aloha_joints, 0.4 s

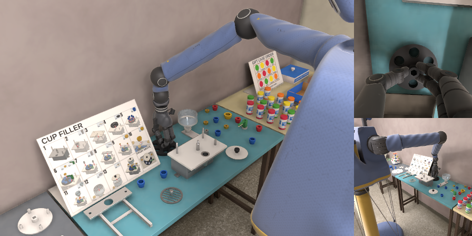R joints 94 21 -125 80 -58 9 -30, 866 -144 38, -1 0 -100, -100 0 1, 13, tips 0 -19 176, 15 16 178, -15 16 178. Torso joints 797. Base. Camera -128 696 961, 62 -59 -52, -69 -72 -1
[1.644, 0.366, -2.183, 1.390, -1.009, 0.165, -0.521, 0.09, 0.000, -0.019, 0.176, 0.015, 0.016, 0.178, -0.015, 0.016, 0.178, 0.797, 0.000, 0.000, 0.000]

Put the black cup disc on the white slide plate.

[1.744, 0.393, -2.178, 1.480, -1.050, 0.197, -0.569, 0.00, 0.000, -0.002, 0.168, 0.015, 0.002, 0.173, -0.015, 0.003, 0.172, 0.798, 0.000, 0.000, 0.000]
